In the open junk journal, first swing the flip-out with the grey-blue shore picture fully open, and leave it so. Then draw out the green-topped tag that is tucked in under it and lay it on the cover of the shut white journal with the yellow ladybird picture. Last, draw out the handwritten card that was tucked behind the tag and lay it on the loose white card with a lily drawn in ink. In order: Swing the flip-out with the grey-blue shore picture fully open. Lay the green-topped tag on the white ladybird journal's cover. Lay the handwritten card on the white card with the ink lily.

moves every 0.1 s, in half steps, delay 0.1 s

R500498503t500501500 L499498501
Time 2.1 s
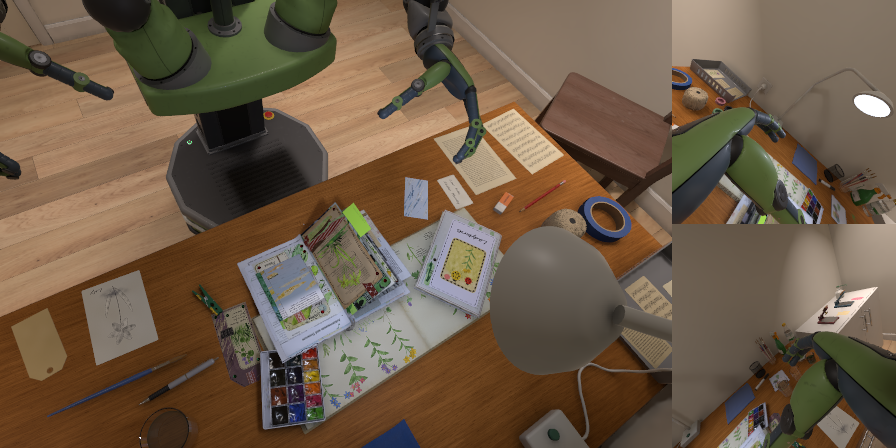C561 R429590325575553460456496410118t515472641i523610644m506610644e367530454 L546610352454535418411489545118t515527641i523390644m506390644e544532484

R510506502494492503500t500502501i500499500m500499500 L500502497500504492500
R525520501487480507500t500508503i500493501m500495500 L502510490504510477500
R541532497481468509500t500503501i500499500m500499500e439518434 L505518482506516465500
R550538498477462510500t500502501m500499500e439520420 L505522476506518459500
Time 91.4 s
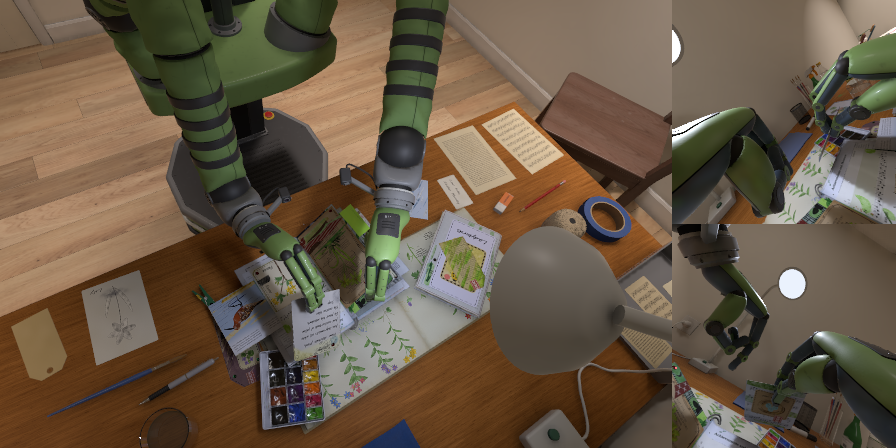C561 R506653295549553431532415457000t516536647i522549643m506550643e448559375 L530653299499587451515549586000t522452592i515459643m507466581e539562426

hold
hold
R466482504 L500490511
R432466506 L502482520
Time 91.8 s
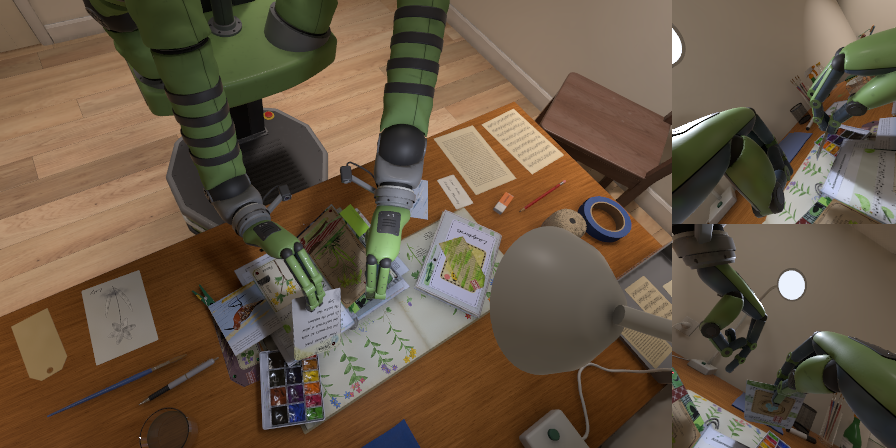C561 R506652295549553431532415457000t516536647i522549643m506550643e447558376 L530653300499587451515549586000t522452592i515459643m507466581e539562426

R398460508500498500500 L505476526
R386466510500496500500 L505474526
R379478508501492501500 L506478527
R374484508504488502500 L506476527
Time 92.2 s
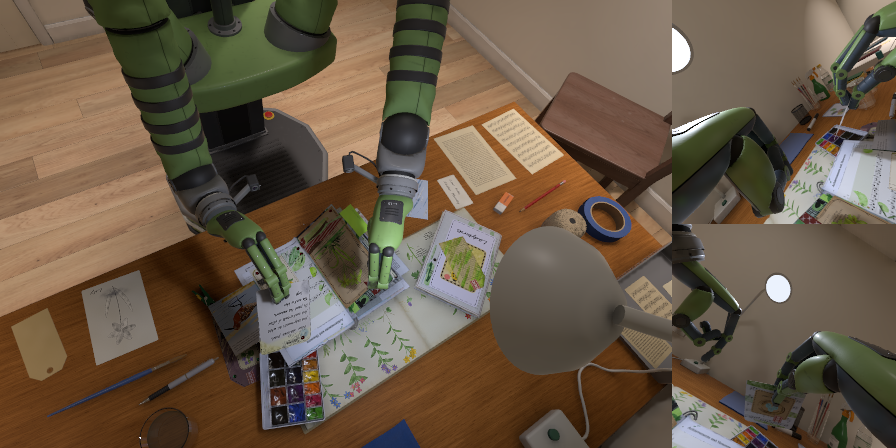C561 R490646296550553432533415458000t516536647i522549643m506550643e438552376 L531649303499587451515549586000t522452592i515459643m507466581e540558429

R368488508504486502500e420480490 L505476528
R365494508504486502500 L503476527
R364498509504486502500 L503476527
R362500508504486502500 L505476528
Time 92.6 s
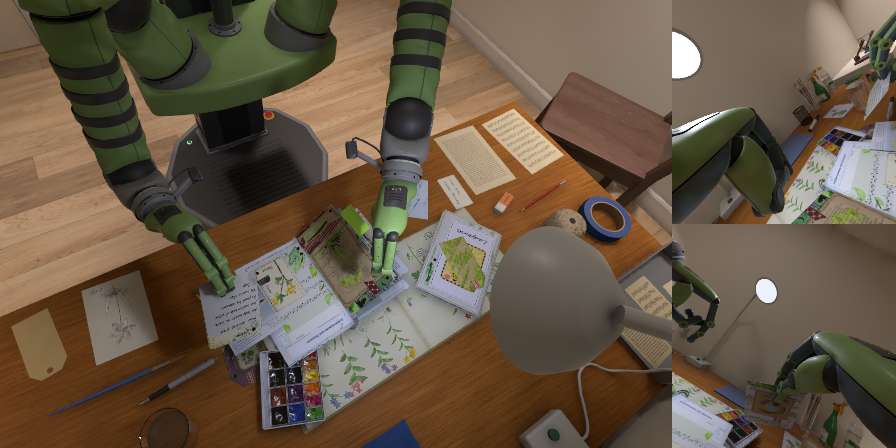C561 R468645298554555437537417459000t516536647i522549643m506550643e424548374 L532646308499587451515549586000t522452592i515459643m507466581e540555434

R364502509503484503500t500506499 L505476528
R364502509503484503500e434506482 L505476528
R371508508503484503500 L506476527
R379514508504486502500 L506476527
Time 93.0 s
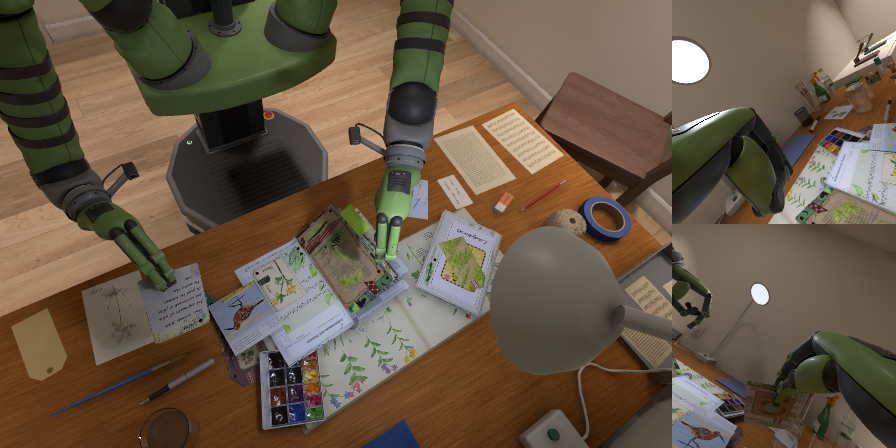C561 R445645299559557443542418461000t515535646i522548643m506550643e411547372 L533642312499587451515549586000t522452592i515459643m507466581e541551438

R392522507504490502500 L506476527
R402530509 L505476528
R415538508t501507499i499494497m500497499 L505476528
R425546507500498500500e483552450 L506476527
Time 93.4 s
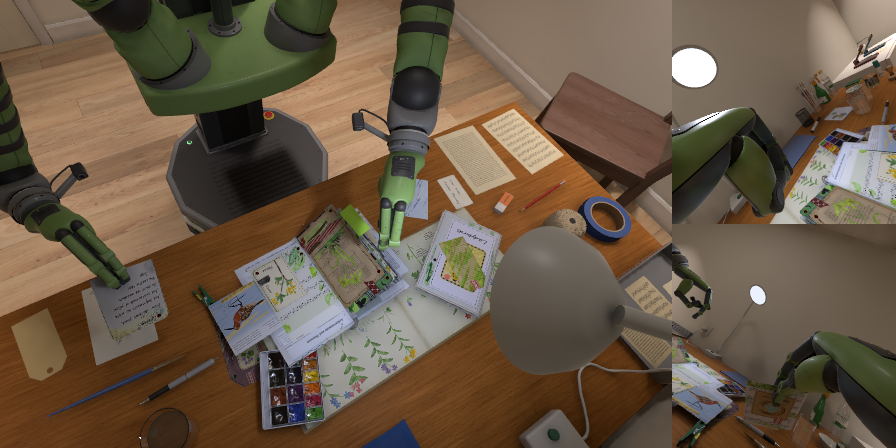C561 R427650301561559447544419461000t515535646i522548643m506550643e403551367 L534638316499587451515549586000t522452592i515459643m507466581e542548443

R433554505e478558450 L506476527
R442554505e462554456 L506478527
R460540504t501509500i499494498e461536473 L505484520
L501490513
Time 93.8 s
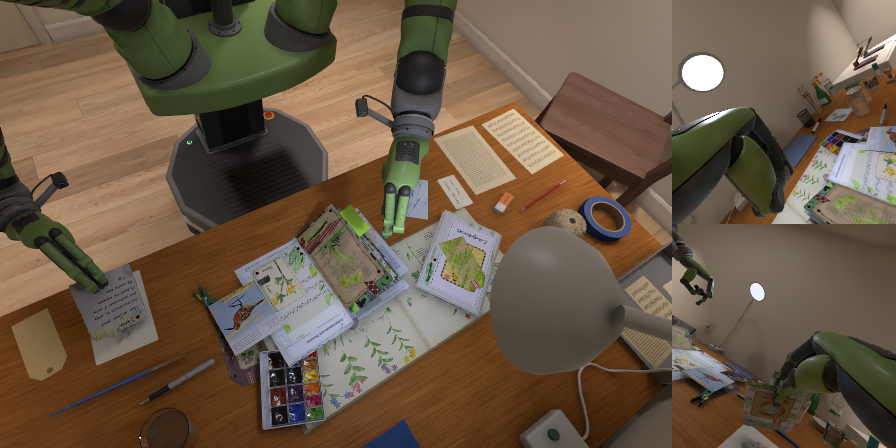C561 R416659301562559448545419462000t515535646i522548643m506549643e398560360 L535635320499587451515549586000t522452592i515459643m507466581e543545447

R494504503
hold
hold
R498510504
R496524507e486520488
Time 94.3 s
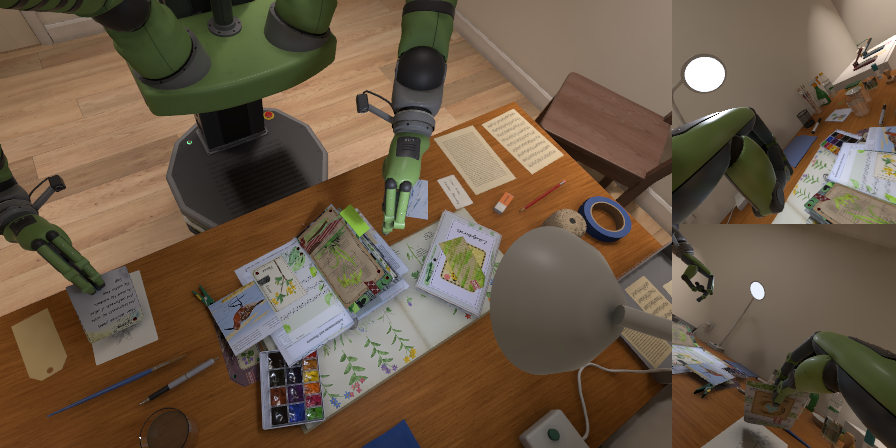C561 R414660301562559448545419462000t515536647i522548643m506550643e395562358 L535634321499587451515548586000t522452592i515459643m507466581e543544449

R490532512e471524486
R482534516e465526486
R478534520t501507499i499492496m500497499e461524487
R478536520e459526489
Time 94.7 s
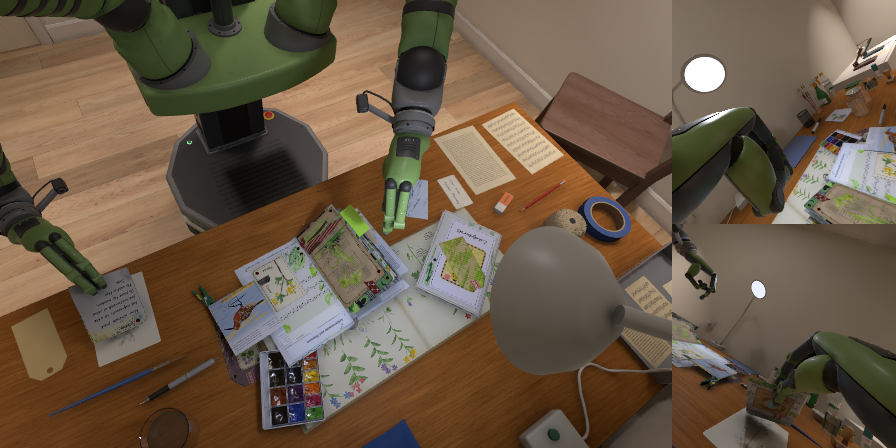C561 R413665303562558447544419462000t515536647i523549644m506550643e391565356 L535634321499587451515548586000t522452592i515459643m507466581e543545449

R482536519e465528489
R484538518e465528489
R485540516e462530489
R488538514
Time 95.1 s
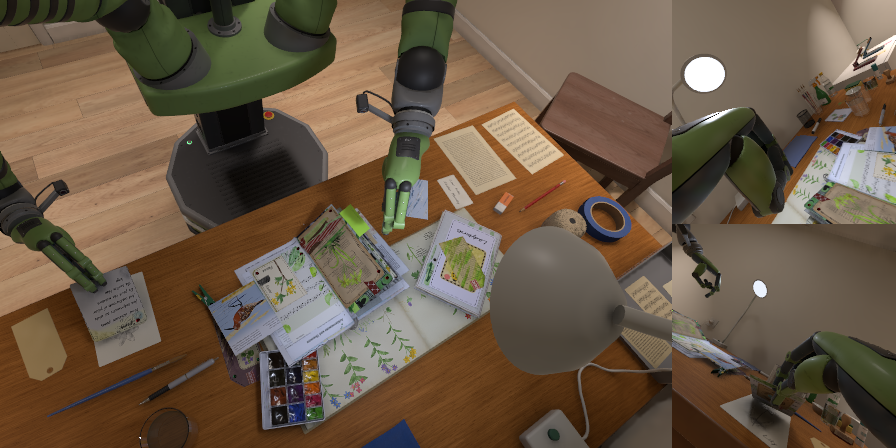C561 R409671306562558447544419462003t516532647i524551644m506551644e385570354 L535634321499587451515548586000t522452592i515459643m507466581e543545449

R493528510
R497514506
hold
hold
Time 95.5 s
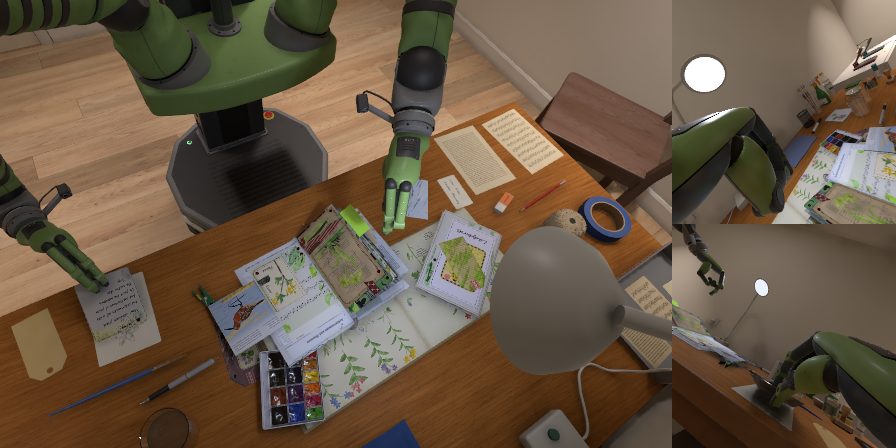C561 R408676307562558447544418462008t516529647i524552644m507552644e381574352 L535634321499587451515548586000t522452592i515459643m507466581e543544449

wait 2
R501500501t500512499i497490496
Rt500506500i499495498m500497499
R503500500t500501500i501500500m500499500
Rt500499500i501501500m500501500
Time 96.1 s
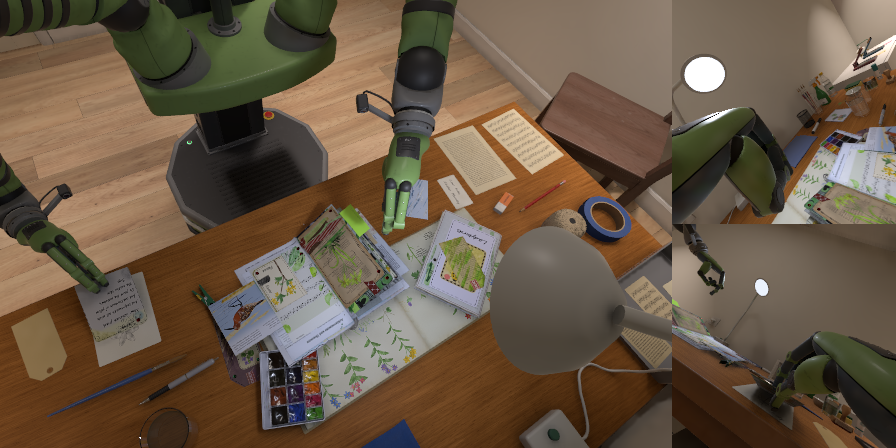C561 R408676307562558447544418462008t516529647i524552644m507552644e381575352 L535634321499587451515548586000t522452592i515459643m507466581e543544449

Rt500499500i500502500m500502500
Rt500498500m500503499
Ri499502499
hold
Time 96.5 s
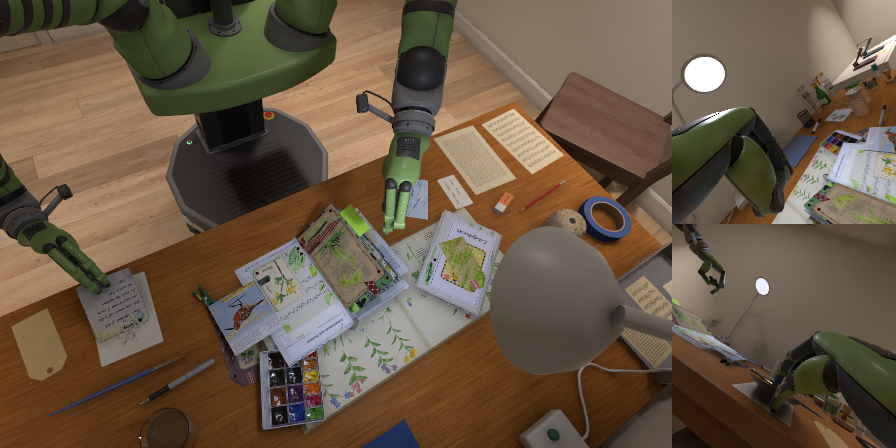C561 R408676307562559447544419462013t516527647i524555645m507554645e381574352 L535634321499587451515548586000t522452592i515459643m507466581e543544449

Rt500498500i500501500
R498498504t500495500i500504500m500504500
R497496506t499494500i500503500m500503500
R493496510t499491500i499505500m500505500
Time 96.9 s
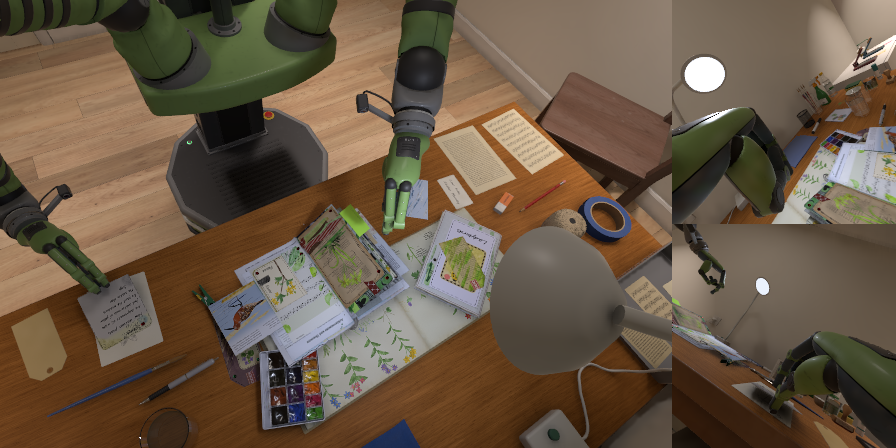C561 R408676307562559447545419462015t516526647i524556644m507556644e381574352 L535634321499587451515548586000t522452592i515459643m507466581e543544449

R490494512t498490500e483496508
R487488515t498488499i500504500m499504500e478488512
R484478518t498488499
R482466519501500501500t499485498i500504500m500505500
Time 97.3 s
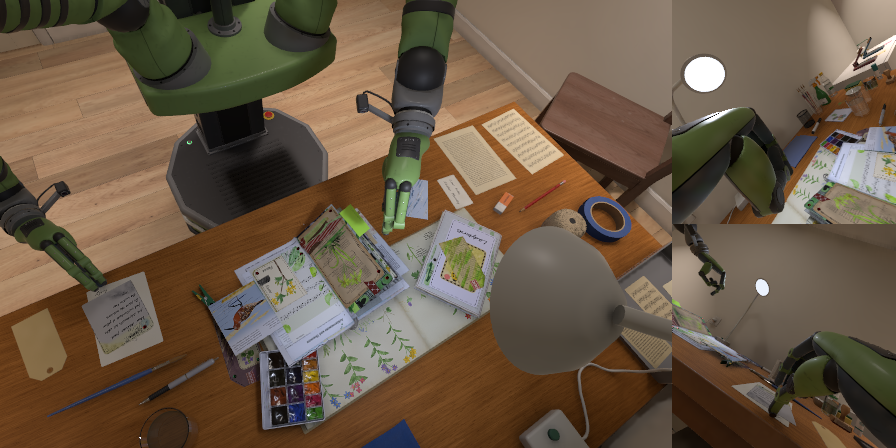C561 R406675308562559447544419462025t515521647i523562644m506561644e379573354 L535634321499587451515548586000t522452592i515459643m507466581e543545449

R489458518504502504500
R495452515507502507500t500497500i500505500m500505500
R502452511510502510500t501503500i500504500
R507452510511502512500t501501500i500506500m500505500
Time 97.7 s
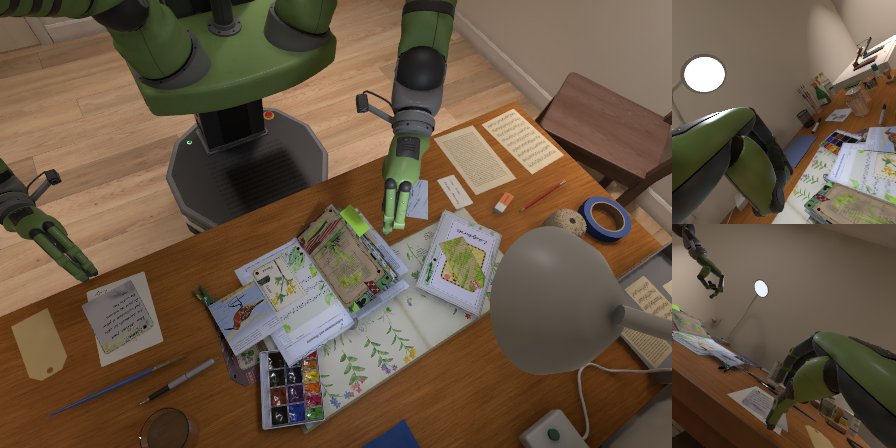C561 R404670311560561448546421460043t514508646i523566644m506567644e378566358 L535634321499587451515548586000t522452592i515459643m507466581e543544449

R510452510511502512500
R511450509509502513500t500496500i500505500m500506500
R510452510512504513500m500504500
R510450507512504513500t500495500i500504500m500504500
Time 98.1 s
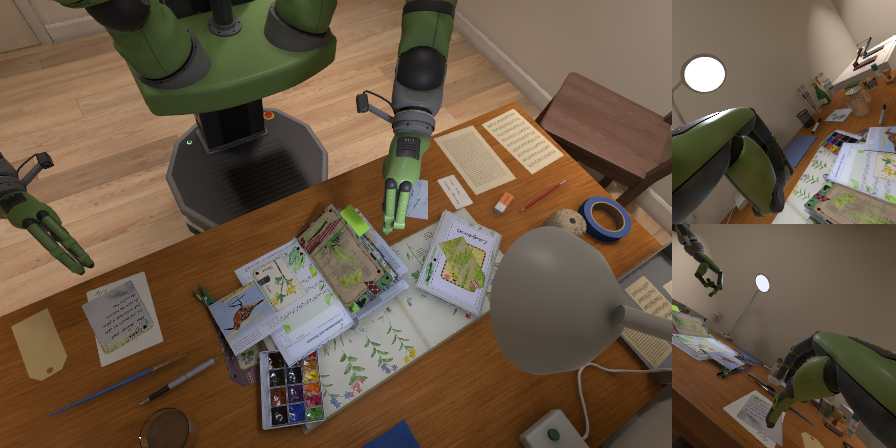C561 R405663313555568451550427454047t515510646i523572644m506572644e379554368 L535634321499587451515548586000t522452592i515459643m507466581e543544449

R511452509512504513500i500504500m500503500
R510452507509502513500t500495499i500505500m500505500
R511452509509502513500t500496499i500504500
R511452509511502512500t500495499i500505500m500505500
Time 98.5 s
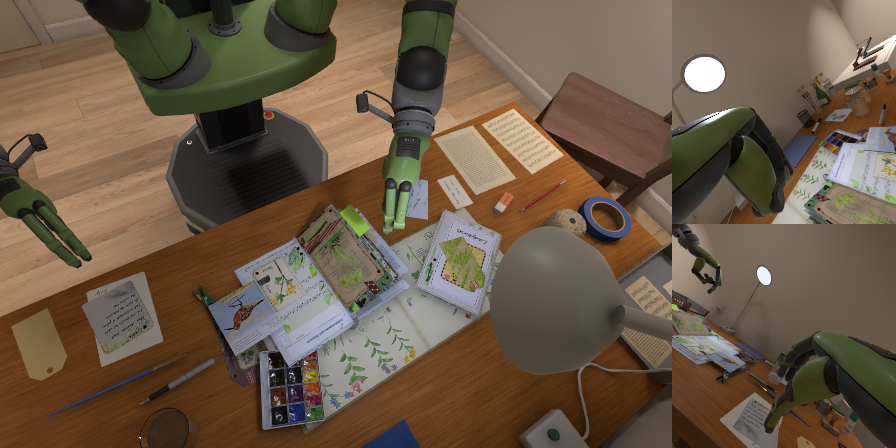C561 R406655314548575455555434449058t515505646i523577644m506577644e379543380 L535634321499587451515548586000t522452592i515459643m507466581e543544449

R510452507511504512500t500496499i500504500m500504500
R510452507512504513500t500495499i500504500m500504500
R510452507512504513500t500495499i500504500m500504500
R510458507510502510500
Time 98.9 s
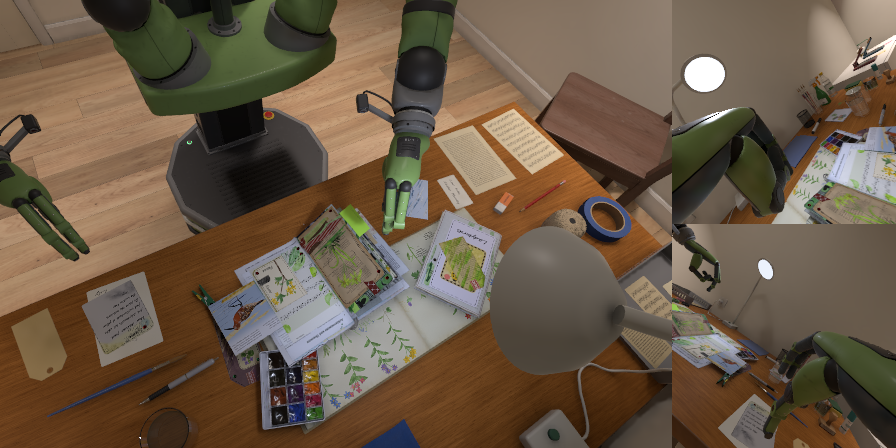C561 R408648315542581459558442444068t515499645i523582644m506583644e376536394 L535634321499587451515548586000t522452592i515459643m507466581e543544449

hold
hold
hold
hold
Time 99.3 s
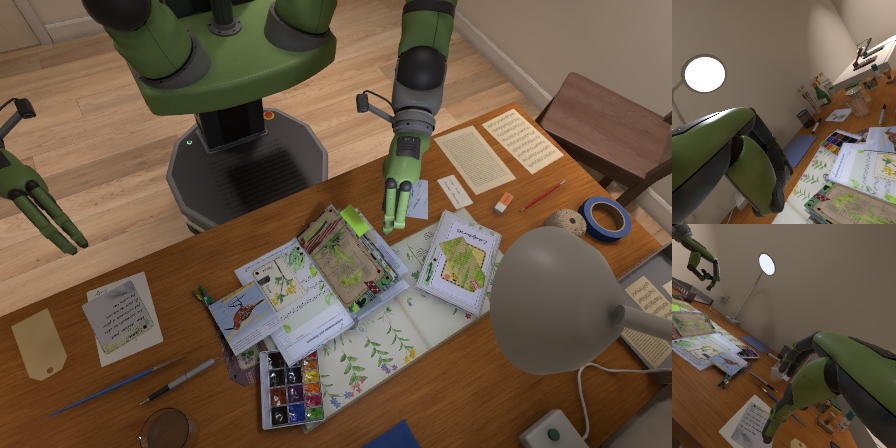C561 R409643316538585463560447441075t515496644i523585644m506585644e374532403 L535634321499587451515548586000t522452592i515459643m507466581e543544449

hold
hold
hold
hold
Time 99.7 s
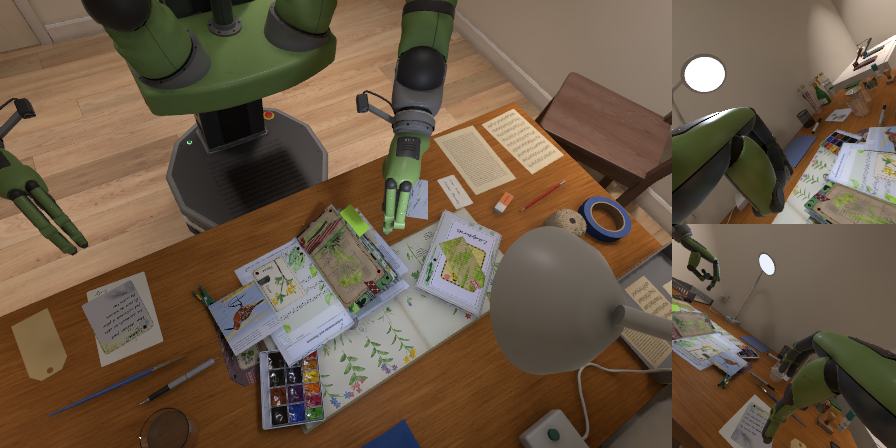C561 R409643316538585463560447441075t515496644i523585644m506585644e374532403 L535634321499587451515548586000t522452592i515459643m507466581e543544449

hold
hold
hold
hold
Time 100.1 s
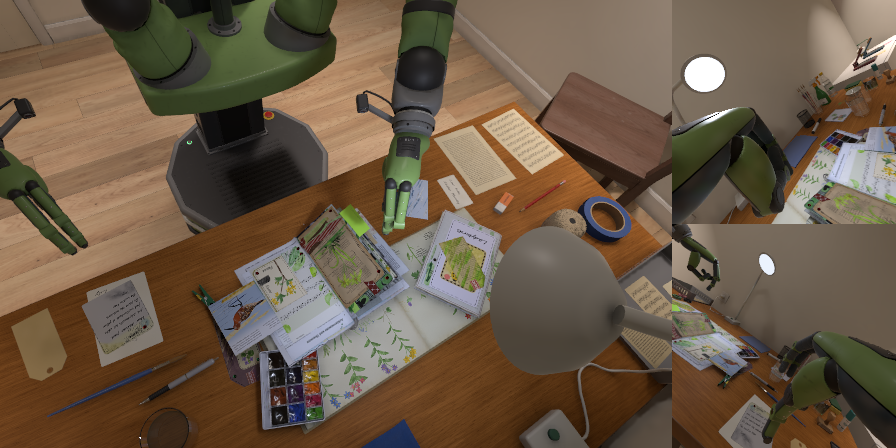C561 R409643316538585463560447441075t515496644i523585644m506585644e374532403 L535634321499587451515548586000t522452592i515459643m507466581e543544449

done
